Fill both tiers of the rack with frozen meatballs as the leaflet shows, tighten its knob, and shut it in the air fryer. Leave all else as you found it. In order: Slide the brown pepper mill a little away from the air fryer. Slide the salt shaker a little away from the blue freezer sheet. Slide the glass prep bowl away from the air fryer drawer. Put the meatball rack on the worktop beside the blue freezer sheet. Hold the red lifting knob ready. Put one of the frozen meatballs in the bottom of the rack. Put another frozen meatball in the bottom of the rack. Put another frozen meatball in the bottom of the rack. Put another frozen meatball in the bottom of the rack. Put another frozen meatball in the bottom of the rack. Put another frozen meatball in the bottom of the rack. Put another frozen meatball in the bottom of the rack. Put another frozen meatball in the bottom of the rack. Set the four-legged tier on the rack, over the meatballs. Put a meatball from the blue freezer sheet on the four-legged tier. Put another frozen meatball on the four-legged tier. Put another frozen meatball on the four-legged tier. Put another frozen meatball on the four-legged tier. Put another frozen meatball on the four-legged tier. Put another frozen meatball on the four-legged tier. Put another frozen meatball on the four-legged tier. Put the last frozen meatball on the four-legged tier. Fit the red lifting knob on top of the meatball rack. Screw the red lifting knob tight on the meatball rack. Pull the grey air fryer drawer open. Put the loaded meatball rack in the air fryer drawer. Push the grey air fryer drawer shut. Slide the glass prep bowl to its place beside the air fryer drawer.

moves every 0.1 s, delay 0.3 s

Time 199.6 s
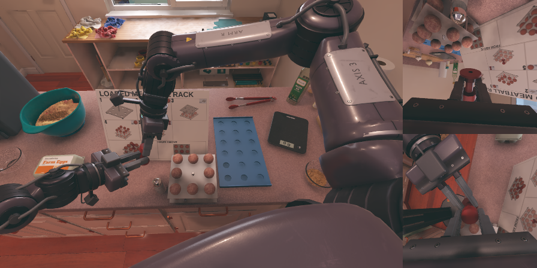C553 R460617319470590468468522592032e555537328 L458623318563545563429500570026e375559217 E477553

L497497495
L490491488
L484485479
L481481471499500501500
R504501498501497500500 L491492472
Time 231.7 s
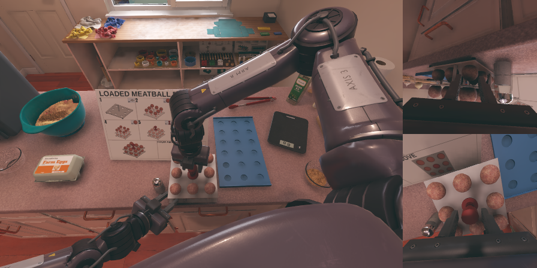C553 R494648319500600500600500492046e557542329 L477663299546558567418500557034e383583228 E477553

R501500499500449500500e492488498
R501499499500450500500
R501499499500450501500e496494498
R501499499500449501500e499499499
R501499500500450500500e501503501
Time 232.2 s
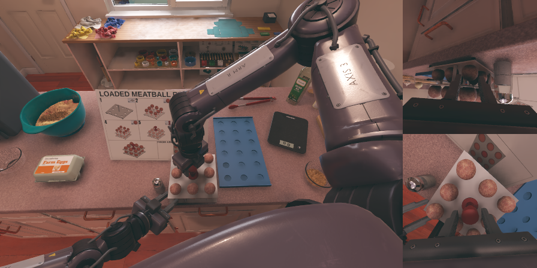C553 R495648319501600500563500577046e554536328 L476663299546558567418500557034e383583228 E477553

R501500500500450500500e500503501
R500500499500449500500
R500499499500449500500e499500500
R500499499500450500500
R501500499500450500500e501504501
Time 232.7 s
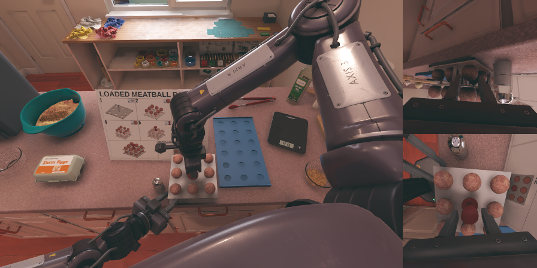C553 R495648319500600500473500596046e554535328 L476663299546558567418500557034e383583228 E477553

R501499499500449500500
R502500499500453500500
R501499499500471500500
R501499499500490500500
hold
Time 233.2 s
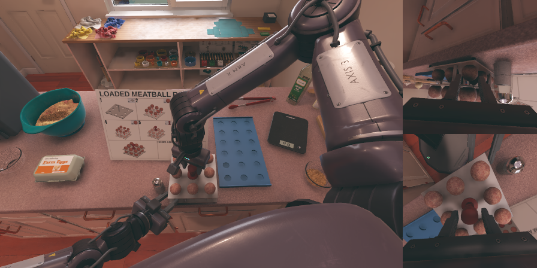C553 R494648319500600500405500532046e553534328 L476663299546558567418500557034e383583228 E477553

R501500499500500500460
R501500499500500500460
R501499499500501500460
R500499499
R500499499500500500465
hold
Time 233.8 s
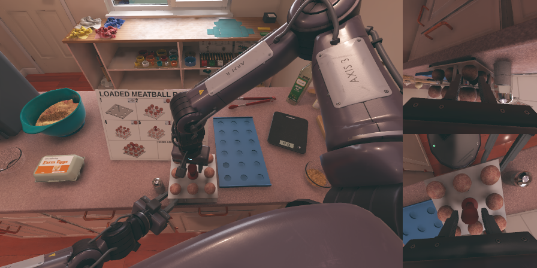C553 R495648319500600500401500515042e552532327 L476663299546558567418500557034e384583228 E477553

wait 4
R500499499500522500500
R500499499500544500500
R500499499500552500500
R500499499500552500500
R500499499500552500500
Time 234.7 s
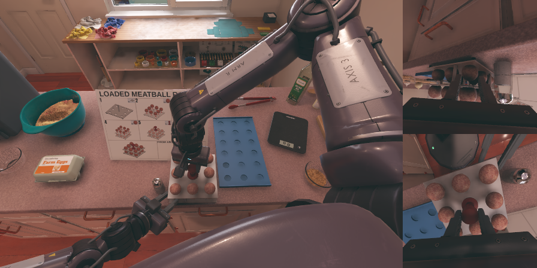C553 R494648319500600500404500529032e553533328 L476663299546558567418500557034e383583228 E477553

R500499499500552500500
R500499499500552500500
R500499499500552500500e503510501
R500499499500552500500
R500499499500552500500
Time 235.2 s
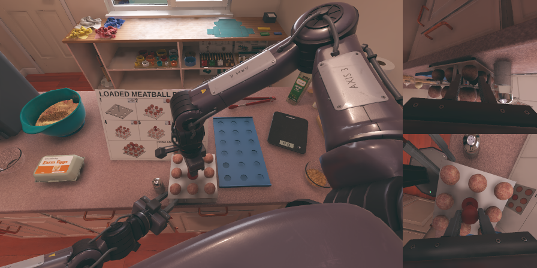C553 R494648319500600500471500596032e557541329 L476663299546558567418500557034e383583227 E477553

R500499499500552500500
R500499499500552500500e503507501
R500499499500552500500
R500499499500552500500
R500499499500552500500
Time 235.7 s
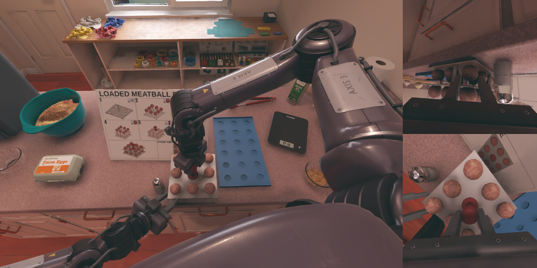C553 R494648319500600500565500576032e560547329 L476663299546558567418500557034e383583227 E477553

R500499499500552500500
R500499499500551500500e500505501
R500499499500552500500e496495500 Le499502500
R500499499500552500500
R500499499500549500500
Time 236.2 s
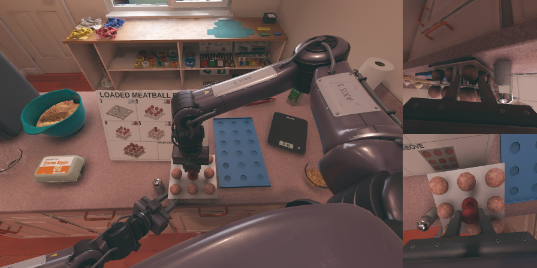C553 R494649319500600500599500487032e562554329 L476664299546558567418500557034e384584228 E477553

R501499499500531500500
R501499499500512500500
hold
hold
hold
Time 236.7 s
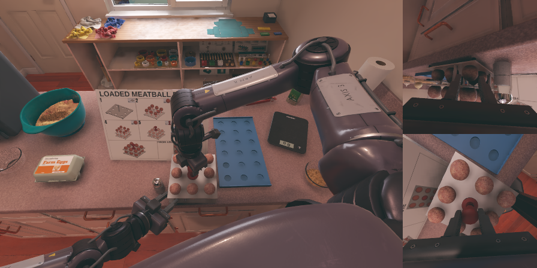C553 R495648318500600500558500418032e562553329 L476663299546558567418500557034e384583227 E477553

hold
hold
R501498499
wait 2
L496490491501500500508
L490480482501500500510
L482471478500500500500
L474468479499499501515
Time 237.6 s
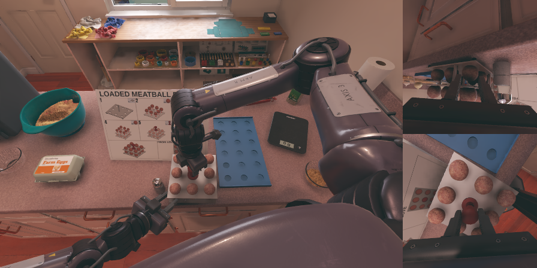C553 R495648318500600500556500417032e562554329 L476663298546558567418500557034e384583227 E477553

L468467486499498501500
R501496498e498495501 L464468494499497501505
R501487498 L464469505498497501500
R501475499e499476499 L468470515497496501500
R504465502e502462497 L477474529498496501500
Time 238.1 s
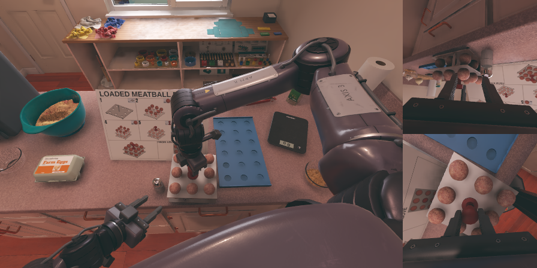C553 R495648319500600500555500416032e562554329 L463647290544560567416500555054e377570209 E477553

R508457504e506457493 L486479540498496502500
R515454509e516458489 L494483546498497502500
R520453512e521460485 L499486547498497501500
R523453512e525466483 L501488548498497501500
R522453512e524469481 L501488547498497502500
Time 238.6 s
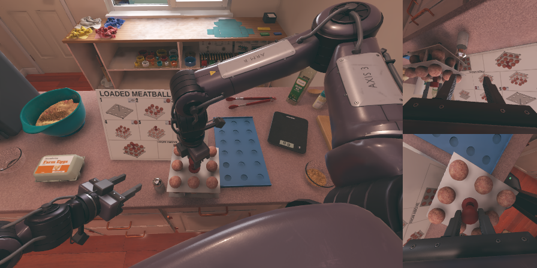C553 R497633320501600499555499416032e564539328 L449633304538563568413500549054e376560203 E477553

R522453512e523472480 L501487546498497502500
R521453512e520473478 L500487546498497501500
R520453511e517472476 L500488546498497501500
R520454511e515475476 L499488545499497501500
R517460510e511480480 L499490539499497501500
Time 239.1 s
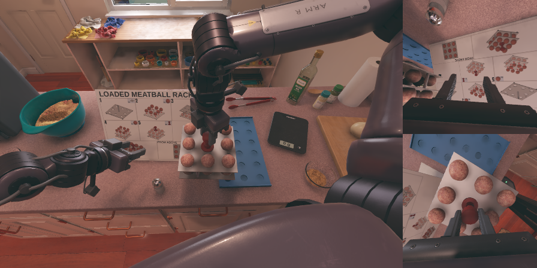C553 R508609327500600499555499416032e578521318 L448626331533567567410500544054e377558227 E477553

R513469507e505483483 L499492530499498501500
R507481503e500488490 L500494515
R501491500e497495497
Re496498501
hold
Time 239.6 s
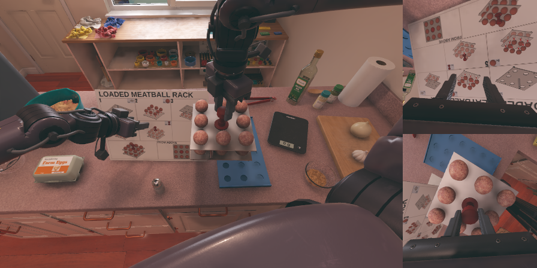C553 R517590332500600499555499416032e586509305 L448622352529569566408500540054e384555246 E477553

hold
L500500499
hold
hold
hold
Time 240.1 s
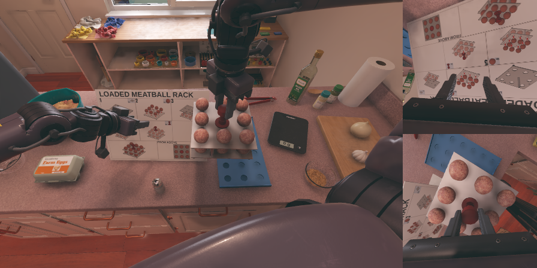C553 R517590332500600500555500416032e586508305 L448621353529569566408500540054e384554247 E477553

hold
B501501500
B502505501
B505510501
R497496497 B508516502
B510521502
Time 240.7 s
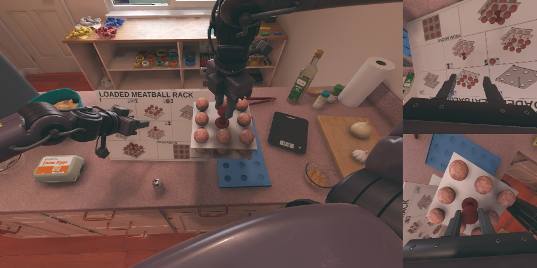C553 R517590332500600500555500416032e586508305 L448621353529569566408500540054e384555247 E477553

B512526503
B515531504
B518536504
B520540504
B521544505
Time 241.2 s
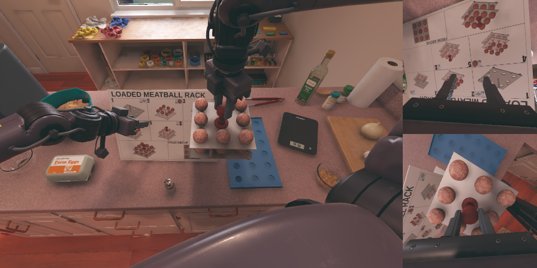C553 R517590332500600500555500416032e587508305 L447622353529569566408500540054e386555247 E477553

B523547506
B525551506
B526554506
B527557506
B529560507
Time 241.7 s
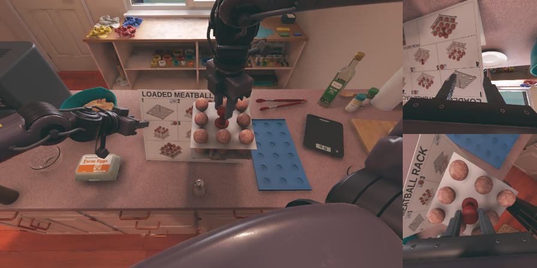C553 R517590332500600500555500416032e589508304 L448621353529569566408500540054e387555247 E477553

B530561507
B531563507
B531564508
B531565508
B531565508
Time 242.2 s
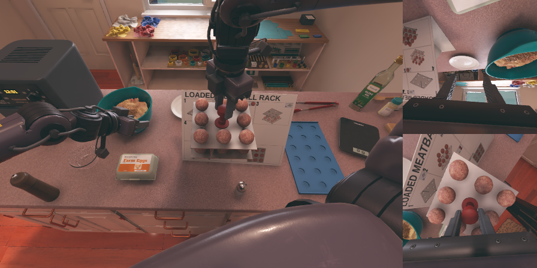C553 R517590332500600500555500416032e590508304 L448621353529569566408500540054e388555247 E477553

B532565507
B531564507
B530563507
B530562507
B529560507
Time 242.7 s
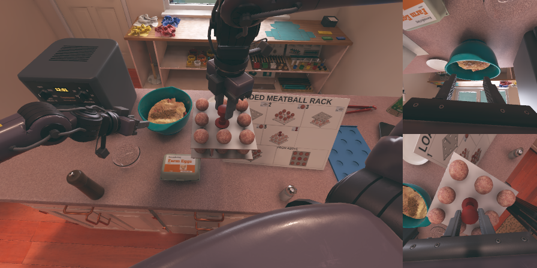C553 R517590332500600500555500416032e591508304 L448621353529569566408500540054e389554247 E477553

B528557507
B527554506
B525551506
B523548505
B521544505
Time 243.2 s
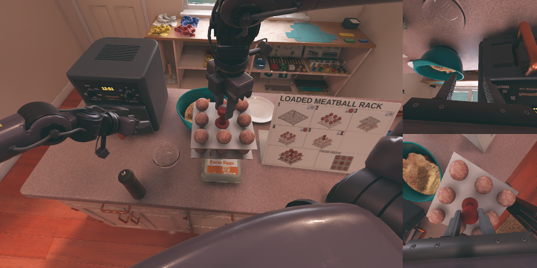C553 R518590332500600500555500416032e591508304 L448621353529569566408500540054e389554247 E477553

B519540505
B517536504
B515531503
B513526503
B511521503
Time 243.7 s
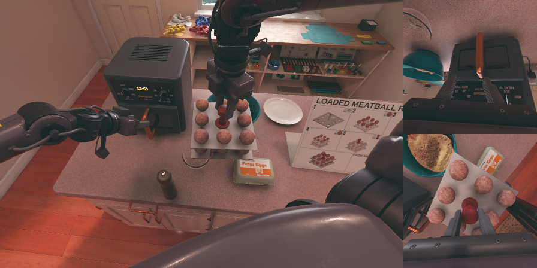C553 R518590332500600500555500416032e590508304 L448621352529569566408500540054e387554247 E477553

B508515502
B505510501
B502505500
hold
hold
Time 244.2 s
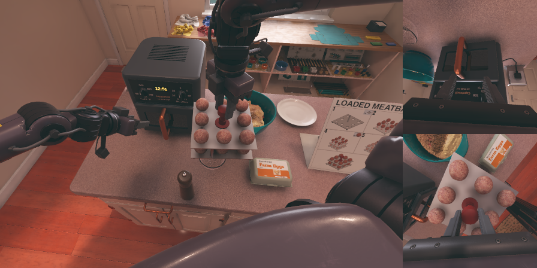C553 R518590332500600500555500416032e588508304 L449622352529569566408500540054e386554247 E477553

hold
hold
hold
hold
hold
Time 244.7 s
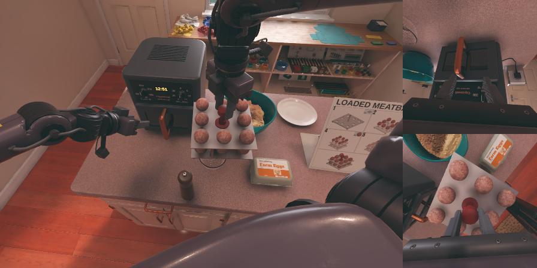C553 R517590332500600500555500416032e586508305 L448621353529569566408500540054e384554247 E477553

hold
hold
hold
hold
hold
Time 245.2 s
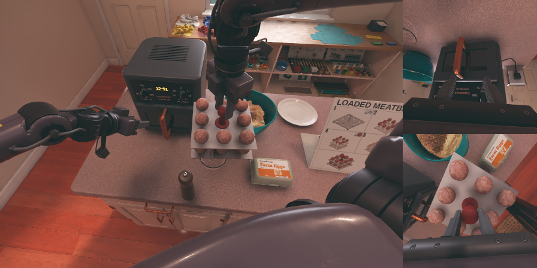C553 R517590332500600500555500416032e586508305 L448621353529569566408500540054e385555247 E477553

L508510499
L516522499
L523533500
L526537503500499500500e518520522
L522534509e520519522
L515527516e521517521
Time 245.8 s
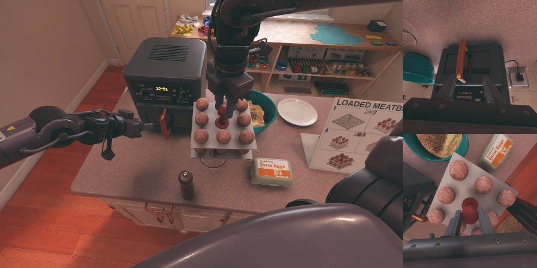C553 R517590332500600500555500416032e586508305 L452626353529569566408500540054e386557249 E477553

L511523518e521513520
L509521518
L507519516
L506516514
L503509507
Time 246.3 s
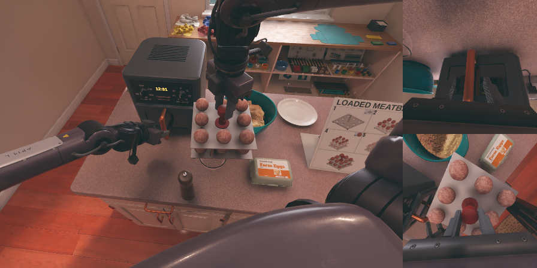C553 R517590332500600500555500416032e586508305 L462644360528570566408500539054e396567260 E477553

L500501501
hold
L499498497500500500460
L499499498500500500460
L500499498500500500460
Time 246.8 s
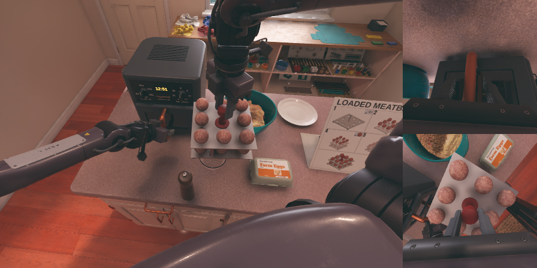C553 R517590332500600500555500416032e586508304 L465651367528570566408500539054e403571265 E477553

L500499498
L500499498500500500460
L499498498500500500463
hold
hold
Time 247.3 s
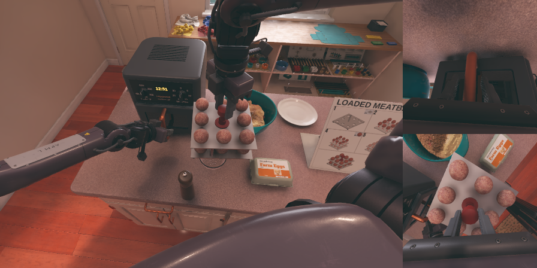C553 R517590332500600500555500416032e586508305 L465651367528570566408500539037e403571265 E477553

L500498495
L498498484
L497498470
L496498456e478496480
L495498449e477496477
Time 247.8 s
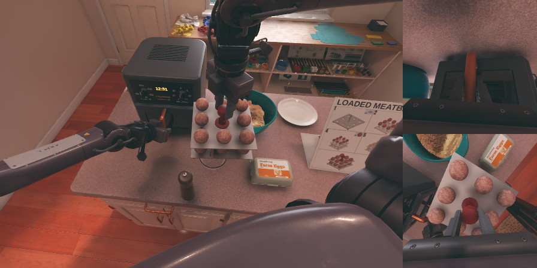C554 R517590332500600500555500416032e586508304 L465651366528570566408500539022e403571264 E477553

L495498449e477496474
L495498450e480499473
L495498451e481496473
L495498451
L495498450
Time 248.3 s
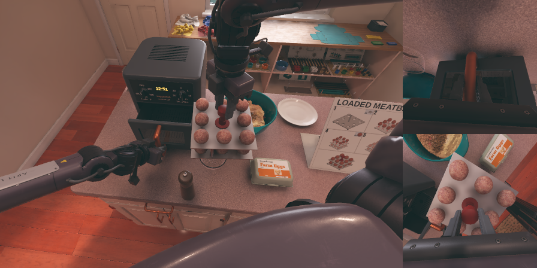C553 R517590332500600500555500416032e587508304 L463652342528570566408500539022e391570253 E477553

L495498452
L496498460
L497498471e494496484
L499498485
L500498495
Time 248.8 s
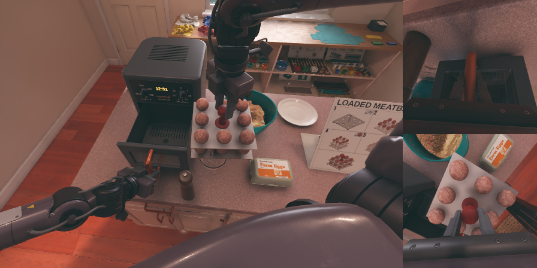C553 R517590332500600500555500416032e587508304 L460651316528569566408500539022e381569234 E477553

hold
hold
hold
R488496501
R473495506500501500500
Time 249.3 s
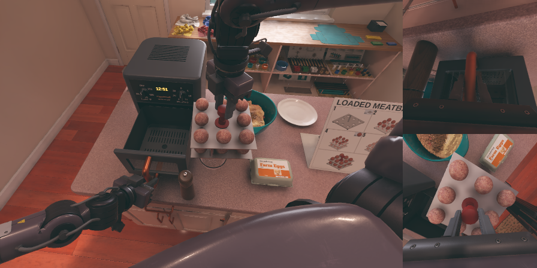C553 R517590332500600500555500416032e586508305 L459652312528569566408500539022e379569230 E477553

R460495509500502500500
R454495511
R452494512501501500500
R452494512501502501500e448496507
R453495512501502501500e448499504
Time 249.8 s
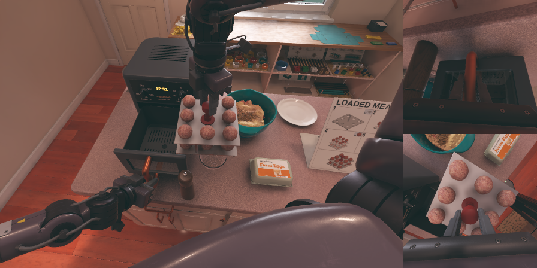C553 R504590336500600499553499415032e576506309 L459652312528570566408500539022e379569230 E477553

R454494512501502500500e446502502
R453494512501502500500e445504499
R454496512e446508496
R463504513501501501500e453513498
R475513515e463517501
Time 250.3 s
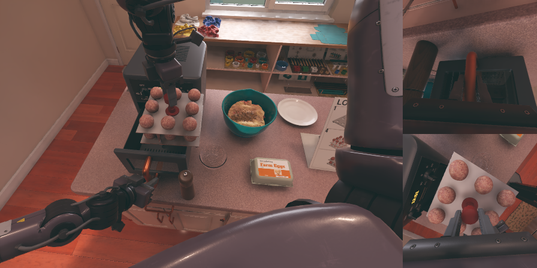C553 R478589344501600500550499413032e549505312 L460651312528570566408500539022e380569230 E477553

R490521514500501500500e476518504
R501527510e487518507
R505531505e494518509
R505533500e496519510
R504533499e495520509
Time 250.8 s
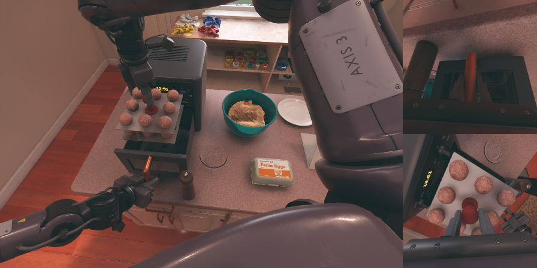C553 R462597351500600499548499412032e529512312 L460652311528570566408500539022e380569230 E477553

R503533499e494520508
R502533498e492521507
R502533498e492522506
R502533498e493527507
R502530498
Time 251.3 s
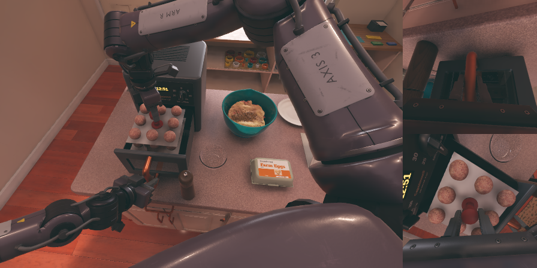C553 R462618352500600500548500412032e527522318 L460652311528570566408500539022e380569230 E477553

R502523498
R502514498
R502505498
hold
hold
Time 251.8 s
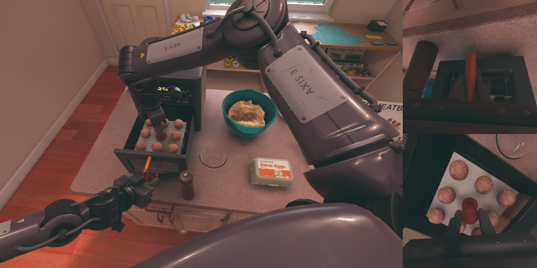C553 R463636352500600500548500412032e526534321 L460651311528570566408500539022e380568230 E477553

hold
hold
hold
R502495498
hold
hold
hold
R502498498500500500523
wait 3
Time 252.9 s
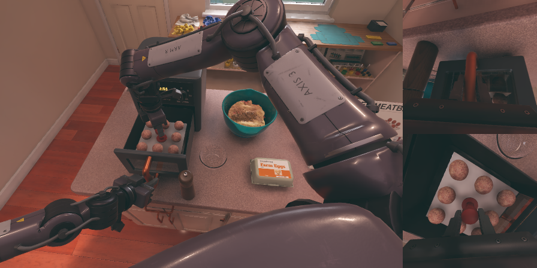C553 R463637352500600500548499412032e525535322 L460651311528570566408500539022e380568230 E477553

R502500498
hold
R501492498
R501478499
R502463499
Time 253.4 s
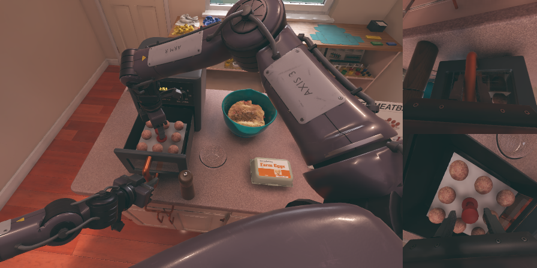C553 R463637353500600500548500412055e525535322 L460651312528570566408500539022e379568230 E477553

R502453498
R503448498501500500500
R506448496501499500500e507471490
R519458493501497501492
R536474488502494502500
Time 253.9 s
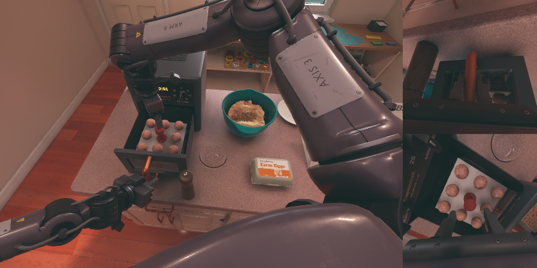C553 R463620353500600500548500412055e528528321 L460651312528570566408500539022e379568230 E477553

R547489485503491503485 L501498505
R551500484504490504500 L502498518
R548511485504491504481e555501499 L504498533
R545522487503492503500e547507498 L505498543
R542529487502492502500e546518501 L505498546
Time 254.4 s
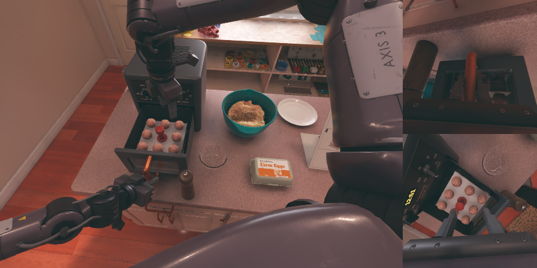C553 R479604348496600505557506418045e547515320 L460652314529570566408500540022e380569232 E477553

R541530487503492502500e546527501 L505498545
R539532486503492503500e545532498 L505498543
R537535486503493503500e543535495 L505498543
R533538487503494502500e538539494 L505498543
R530540489502494502500e532544492 L505498543
